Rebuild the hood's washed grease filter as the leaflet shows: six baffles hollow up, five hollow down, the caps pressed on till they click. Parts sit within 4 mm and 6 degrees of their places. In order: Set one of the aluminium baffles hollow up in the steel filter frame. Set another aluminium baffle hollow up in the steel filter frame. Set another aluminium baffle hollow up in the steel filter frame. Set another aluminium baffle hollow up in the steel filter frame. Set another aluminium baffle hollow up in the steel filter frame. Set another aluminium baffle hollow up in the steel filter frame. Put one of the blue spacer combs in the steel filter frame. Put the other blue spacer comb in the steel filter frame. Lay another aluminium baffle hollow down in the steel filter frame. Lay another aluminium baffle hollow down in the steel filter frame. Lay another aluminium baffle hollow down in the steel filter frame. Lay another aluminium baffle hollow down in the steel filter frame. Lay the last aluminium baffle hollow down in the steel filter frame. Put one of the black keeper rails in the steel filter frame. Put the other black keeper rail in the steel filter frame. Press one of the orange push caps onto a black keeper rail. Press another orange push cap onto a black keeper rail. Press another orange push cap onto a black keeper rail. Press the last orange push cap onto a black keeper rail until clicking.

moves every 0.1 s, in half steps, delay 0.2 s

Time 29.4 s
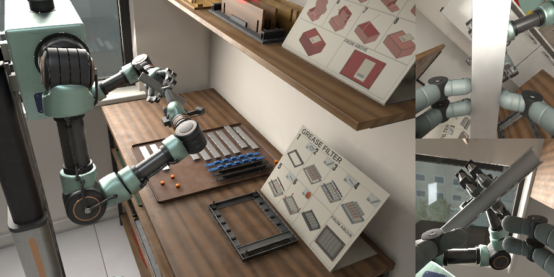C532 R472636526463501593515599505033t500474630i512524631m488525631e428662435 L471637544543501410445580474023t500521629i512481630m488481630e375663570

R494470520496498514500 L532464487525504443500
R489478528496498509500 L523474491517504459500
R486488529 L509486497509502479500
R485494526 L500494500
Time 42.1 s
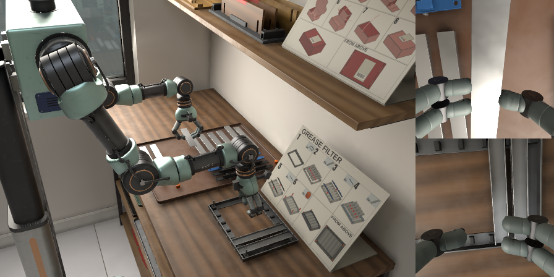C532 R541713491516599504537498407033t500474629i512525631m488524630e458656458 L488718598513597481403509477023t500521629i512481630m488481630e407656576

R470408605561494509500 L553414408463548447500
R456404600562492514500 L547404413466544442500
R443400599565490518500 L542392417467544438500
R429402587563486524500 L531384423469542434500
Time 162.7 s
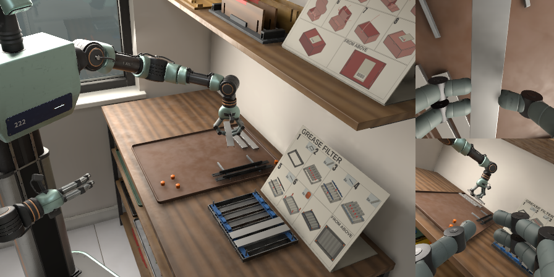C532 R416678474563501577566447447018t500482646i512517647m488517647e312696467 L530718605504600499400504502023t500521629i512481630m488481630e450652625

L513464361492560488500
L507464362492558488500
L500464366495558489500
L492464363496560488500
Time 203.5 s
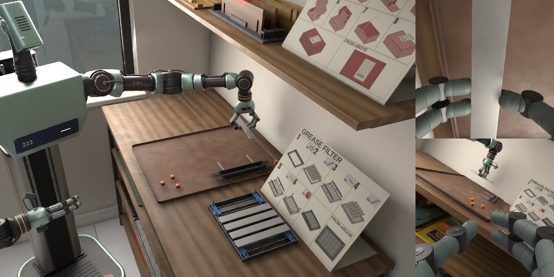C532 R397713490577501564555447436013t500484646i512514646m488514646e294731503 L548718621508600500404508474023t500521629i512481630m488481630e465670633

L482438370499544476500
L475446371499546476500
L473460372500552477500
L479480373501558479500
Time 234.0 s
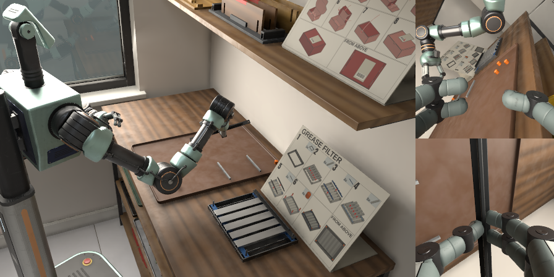C532 R517701592503574567467438571000t500491645i512508647m488508647e469704509 L409713604573501432456578455033t500526629i512476630m488476630e304731596

R332468473518482514500
R309484475514474525500
R294498479511468534500
R312514495514466549500
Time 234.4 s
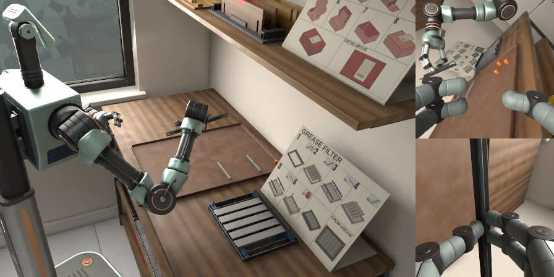C532 R490691585497563578466426558000t500491645i512508647m488508647e466704483 L409713603573501432456578455033t500526629i512476630m488476630e305731596

R335524513521466564500
R364520522527468570500
R380510522530472570500
R403498517529478558500
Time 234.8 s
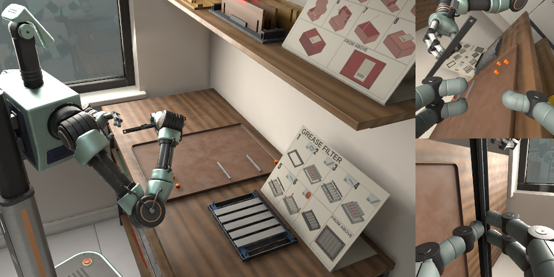C532 R451693584461547579481412543000t500491645i512508647m488508647e457710474 L409713603573501432457578455033t500526629i512476630m488476630e305731596

R431492511522486543500
R460492507515492526500
R484496502506496511500
hold
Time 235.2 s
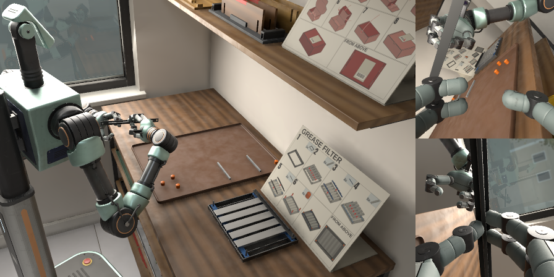C532 R429693588436509576515404524000t500491645i512508647m488508647e431728484 L409713604573501432457578455033t500526629i512476630m488476630e305731596

hold
hold
hold
hold
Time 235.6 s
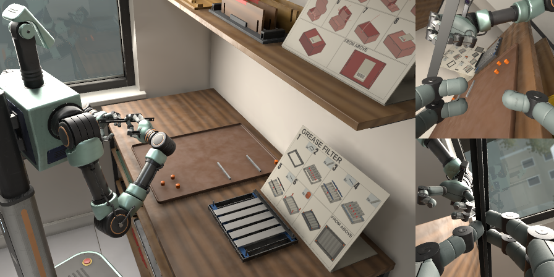C532 R428693588434504575520404522000t500491645i512508647m488508647e427729486 L409713604573501432456578455033t500526629i512476630m488476630e305731596

R497500500
hold
hold
hold
R499496498 L499494498
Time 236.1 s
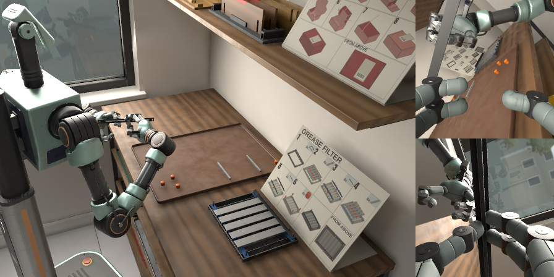C532 R427693588434504575520404522000t500491645i512508647m488508647e427730487 L409713604573501432457578455033t500526629i512476630m488476630e305731596

R499486498e502488499 L499486498e500488500
R499474498e500474497 L499476498e500476500
R498464497t500507497i500492496e499464498 L499466498e499464498
R498458497e500460500 L499456498e500460500
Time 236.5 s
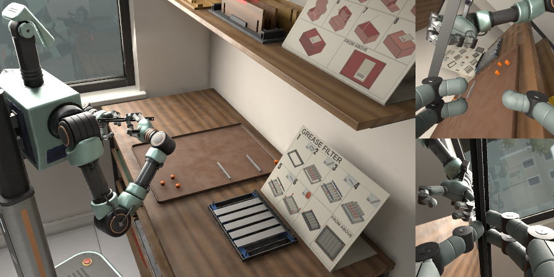C532 R428690588435504575520404522000t500491645i512508647m488508647e427727487 L409711604573501432457578455033t500526629i512476630m488476630e305729596

R499448498e505458504 L497448500e499458506
R500446500e505456504 L497446500e499456506
R499450498e504456502 L499450498e500456503
R499454498e500458500 L499454498e502458499
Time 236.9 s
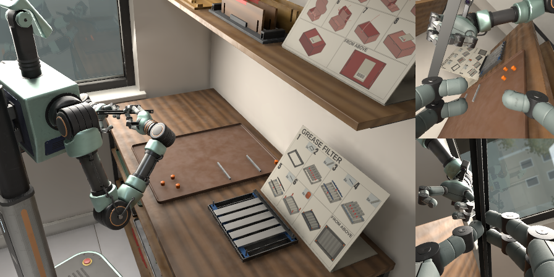C532 R427682588434504575520404522000t500491645i512508647m488508647e428721487 L409702604573502432456578455033t500526629i512476630m488476630e305722597

R499454498e500458500 L499454498e500458500
R499456498e498456501 L499456498e500456500
R497458500e497458500 L499458498e502456499
R497456500e498458501 L499456498e500456500
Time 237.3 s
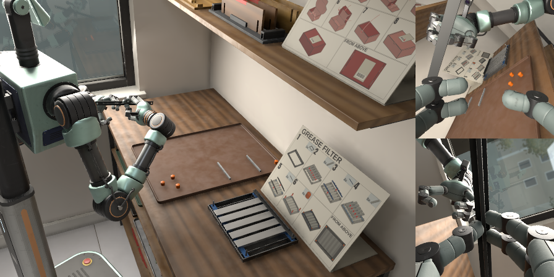C532 R428672588434504575520404522000t500491645i512508647m488508647e429711487 L409692604573501432456578455033t500526629i512476630m488476630e305713597

R499456498e500458500 L499456498e500458500
R499456498e500458500 L499456498e500458500
R499456498e500458500 L499456498e500458500
R498454497e500458500 L499454498e500456500
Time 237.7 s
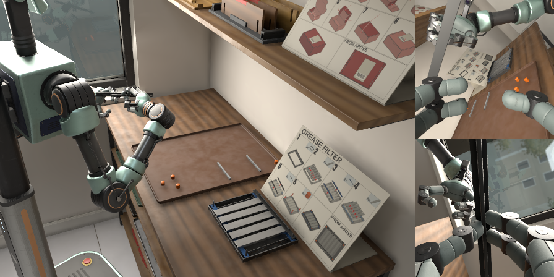C532 R428663588434504575520404522000t500491645i512508647m488508647e428702487 L409684604573501432456578455033t500526629i512476630m488476630e305704597

R498456497e500458500 L497456500e500458500
R499458498e498458501 L497458500e500458500
R497458500e498458501 L499458498e500458500
R497458500e498458501 L499458498e500458497
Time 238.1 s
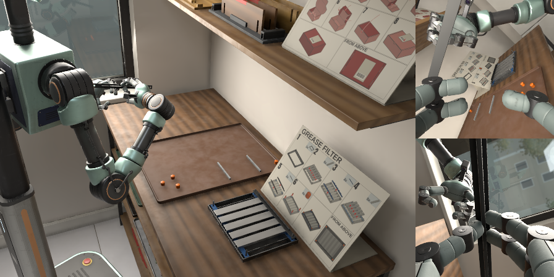C532 R427654588434504575520404522000t500491645i512508647m488508647e429693487 L409674604573501432456578455033t500526629i512476630m488476630e305695597

R499456498e500458500 L499456498e500456500
R499456498e500458500 L499458498e500458500
R499462498e497458500 L498462497e499458498
R499470498e492462499 L498470497e499460496
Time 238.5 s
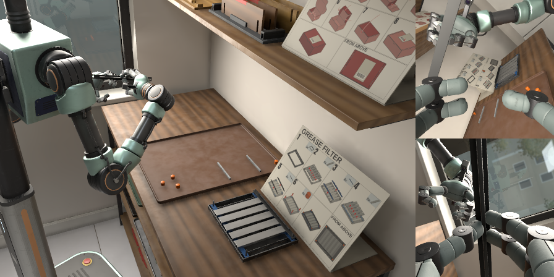C532 R428646588434504575520404522000t500491645i512508647m488508647e428684487 L409666604573501432457578455033t500526629i512476630m488476630e305686597

R498484497e493476498 L497484500e499476496
hold
hold
L499496498
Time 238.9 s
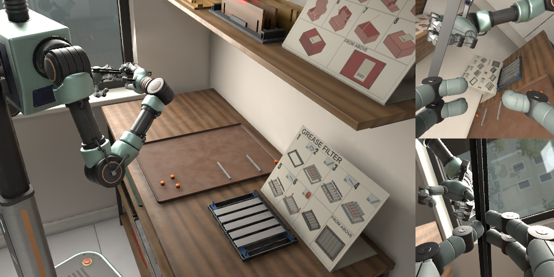C532 R427641588434504575520404522000t500491645i512508647m488508647e427677486 L409661604573501432457578455033t500526629i512476630m488476630e305678596

hold
hold
R519514496489504496500
R544536492474510492500
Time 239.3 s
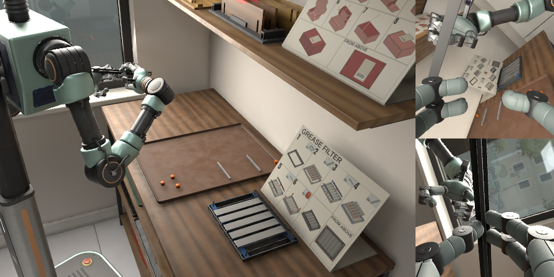C532 R428641588434504575520404522000t500491645i512508647m488508647e427677486 L409661604573501432456578455033t500526629i512476630m488476630e305679596

R577560483459518485500
R600576473451524481500
R609584459446526481500
R603582448447524482500
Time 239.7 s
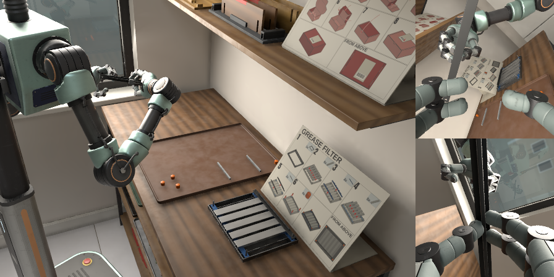C532 R439651586442525578515410541000t500491645i512508647m488508647e436672480 L409661604573501432457578455033t500526629i512476630m488476630e305678596

R597578435450524483500
R591574427452524486500
R587570415452524486500
R588568407452524486500
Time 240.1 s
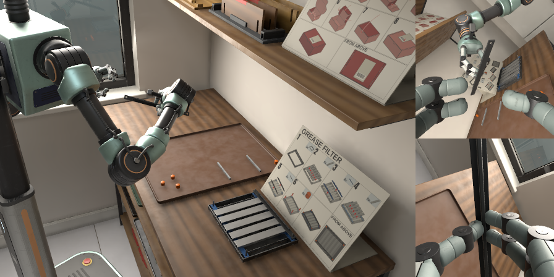C532 R462669574461559570515429569000t500491645i512508647m488508647e451657466 L409661604573501432456578455033t500526629i512476630m488476630e305678596

R588564404455528486500
R591560405457530489500
R595556404461536491500
R598556404464542492500
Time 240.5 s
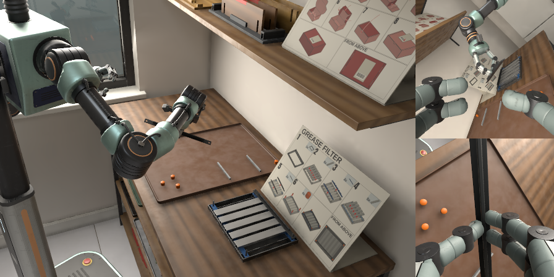C532 R482684555479583552525453585000t500491645i512508647m488508647e457640454 L409661603573501432456578455033t500526629i512476630m488476630e305678596

R593558401466544495500
R583560393468544497500
R574560388470544497500
R567560383470544497500
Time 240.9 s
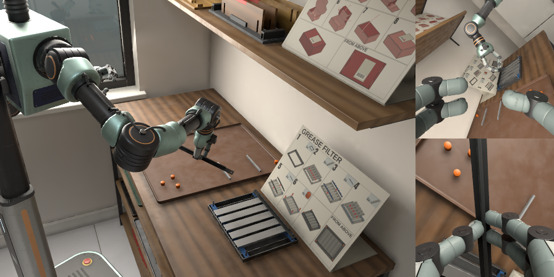C532 R502697534495594533549474583000t500491645i512508647m488508647e460631450 L409661604573501432456578455033t500526629i512476630m488476630e305678596

R562560382474548499500
R559568379478552501500
R549572381481552502500
R534572392483548500500
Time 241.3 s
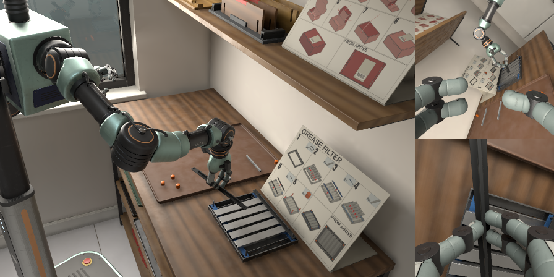C532 R517711508503599514574489566000t500491645i512508647m488508647e459630449 L409661603573501432456578455033t500526629i512476630m488476630e305678596

R518556427489534498500
R507538462495518496500
R500516487
hold
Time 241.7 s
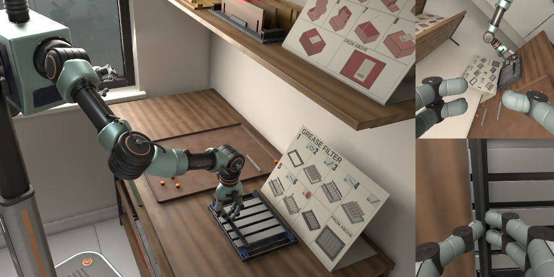C532 R524724489505600503590494542000t500491645i512508647m488508647e456638451 L409661603573502432456578455033t500526629i512476630m488476630e305678596

hold
hold
hold
hold
R497496502
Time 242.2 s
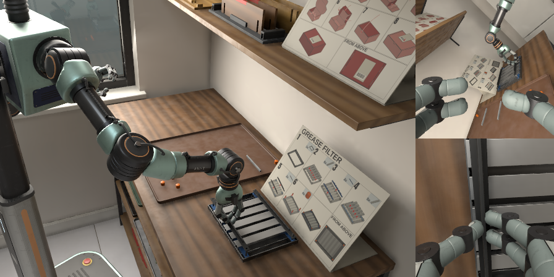C532 R525726488506600503591494541000t500491645i512508647m488508647e455639451 L409661603573502432456578455033t500526629i512476630m488476630e305678596

hold
R497496502
R498496501
hold
hold
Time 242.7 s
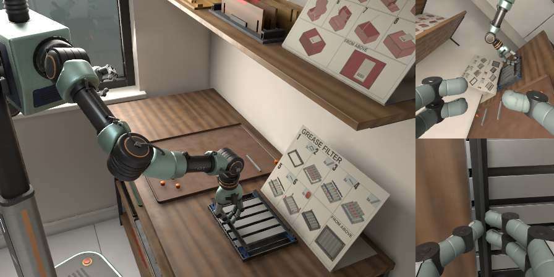C532 R525726488506600503591494541000t500491645i512508647m488508647e455639451 L409661603573501432456578455033t500526629i512476630m488476630e305678596

hold
R497498500
R497500500499502498500
R498504501
R498506501
R497508500
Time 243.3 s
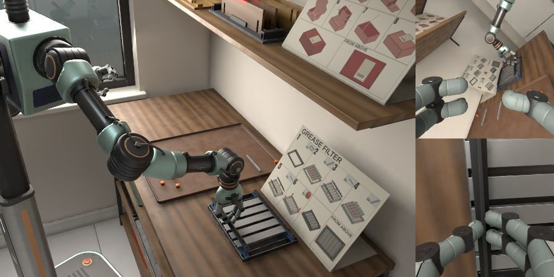C532 R525726488506600502591493541000t500491645i512508647m488508647e455640452 L409661603573501432456578455033t500526629i512476630m488476630e305678596

R497508500
R497508500
R498508501
R498508501
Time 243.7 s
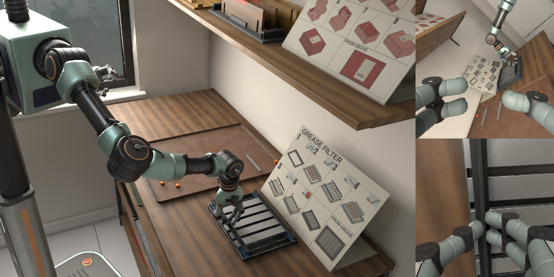C532 R525728488506600502591493541000t500491645i512508647m488508647e455642453 L409661603573502432456578455033t500526629i512476630m488476630e305678596

R497504500
hold
hold
Rt500506498
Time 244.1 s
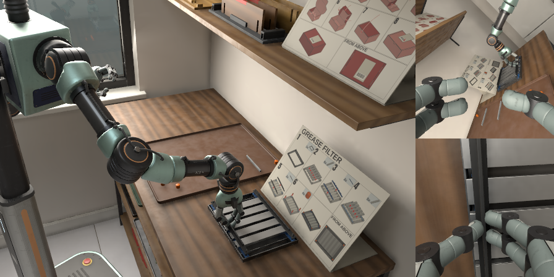C532 R525730488506600502591493541000t500491645i512508647m488508647e454644454 L409661603573502432456578455033t500526629i512476630m488476630e305678596

Rt500503499i500496498m500496498
Rt500499500i500501500m500501500
Rt500498500i500502500m500502500
Rt500497500i500503500m500503500
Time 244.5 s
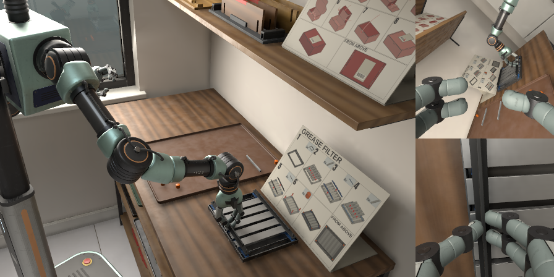C532 R525730488506600502591493541000t500490645i512508647m488508647e454644454 L409661603573501432456578455033t500526629i512476630m488476630e305678596

Rt500497500i500504500m500504500
Rt500496500i500505500m500505500
hold
hold
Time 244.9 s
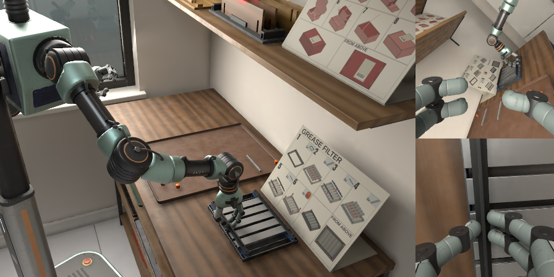C532 R525730488506600502591493541008t500487645i512511647m488511647e454644454 L409661603573502432456578455033t500526629i512476630m488476630e305678596

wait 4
R497496500
R497494500
R497488500
R496480501
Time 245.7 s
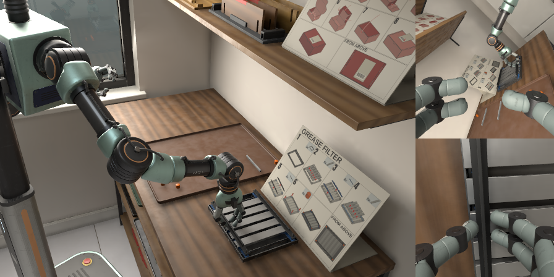C532 R525730488506600502591493541013t500484645i512514647m488514647e454644454 L409661603573501432456578455033t500526629i512476630m488476630e305678596

R482470513496488501500
R464464529491472502500
R441470554488454501500
R421486579488444501500
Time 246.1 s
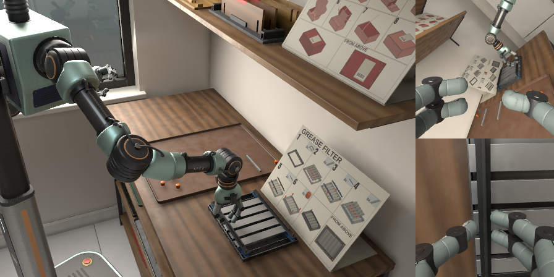C532 R523726490506600501589494546013t500484645i512514647m488514647e455641452 L409661603573502432456578455033t500526629i512476630m488476630e305678596

R411496604493442500500
R416498618500448500500
R413498627506454501500
R410498627507462502500
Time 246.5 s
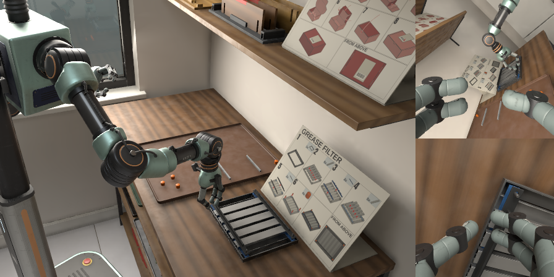C532 R507723507507600496565498576013t500484645i512514647m488514647e451646452 L409661603573502432456578455033t500526629i512476630m488476630e305678596

R407496617505470504500
R406496608505476506500
R419498583504484505500
R439498555501488504500
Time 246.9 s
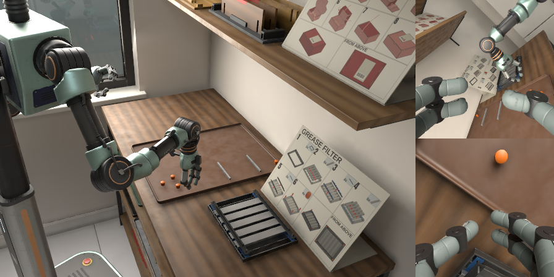C532 R489723533505600502543496590013t500484645i512514647m488514647e438666468 L409661603573502432456578455033t500526629i512476630m488476630e305679596

R465498526501494504500
R486500508
R497500500
R499500498500500500500
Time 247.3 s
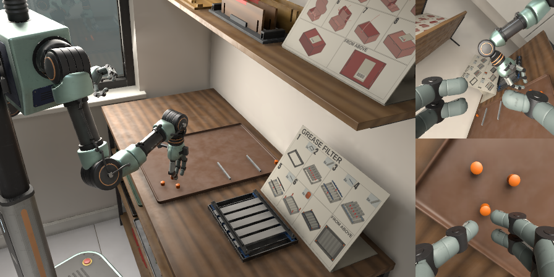C532 R478723544502600503536496593013t500484645i512514647m488514647e426676481 L409661604573501432457578455033t500526629i512476630m488476630e305678596

R499498498
hold
hold
hold
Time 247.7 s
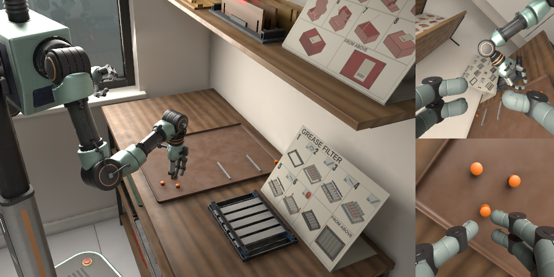C532 R478723544501600503536496593013t500484645i512514647m488514647e426676482 L409661604573501432456578455033t500526629i512476630m488476630e305678596

R499500496
hold
R499500498
hold
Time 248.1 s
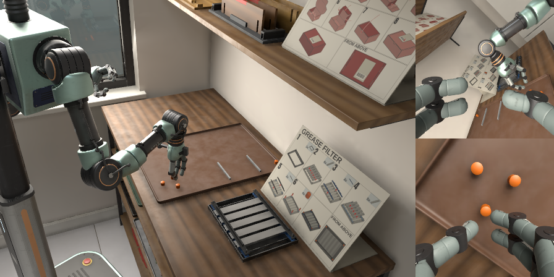C532 R478723543501600503536496593013t500484645i512514647m488514647e426676481 L409661604573501432456578455033t500526629i512476630m488476630e305678596

hold
R497518500t500497500i500503500m500503500
R497540502
R496550501
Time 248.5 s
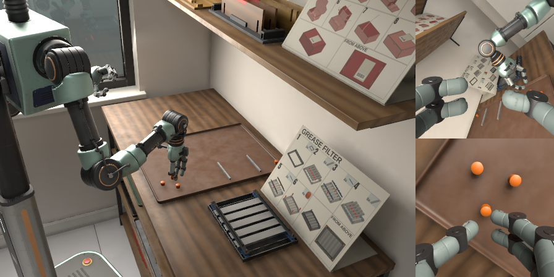C532 R478724543502600503536496593013t500484645i512515647m488515647e426676481 L409661604573501432457578455033t500526629i512476630m488476630e305678596

R498544501500498500500
R497532500
R497520500
R499510498
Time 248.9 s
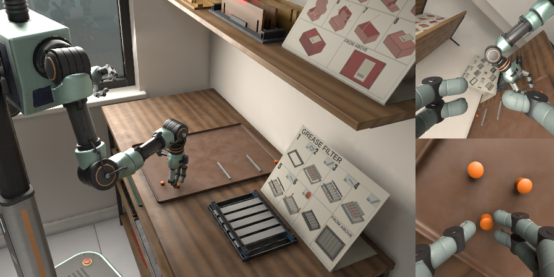C532 R478734544501600503535497593019t500481645i512517647m488517647e423677484 L409661604573501432457578455033t500526629i512476630m488476630e305678596

hold
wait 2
Rt500505500i500495500m500494500
hold
Rt500505500i500494500m500494500
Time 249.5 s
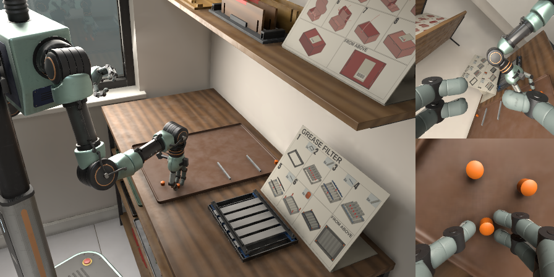C532 R478736544501600503535496593019t500481645i512517647m488517647e422678484 L409661604573501432456578455033t500526629i512476630m488476630e305678596

R497498500500502500500t500505500i500494500m500494500
Rt500501500i500494500m500499500
Ri500494500
Rt500506497i500496498m500494497
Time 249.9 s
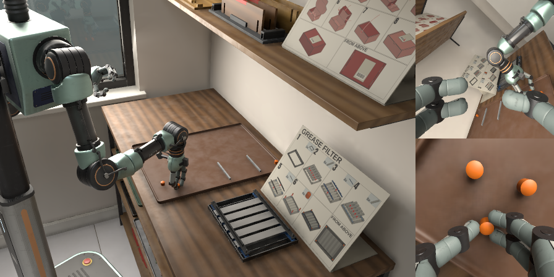C532 R478736544501600503536496593009t500486646i512511647m488512647e422678484 L409661604573501432457578455033t500526629i512476630m488476630e305678596

R499498498t500511495i500495496m500490496
R499494498t500511496i500496497m500491497
R499486498t500511496i500494497
R503462498500500497500
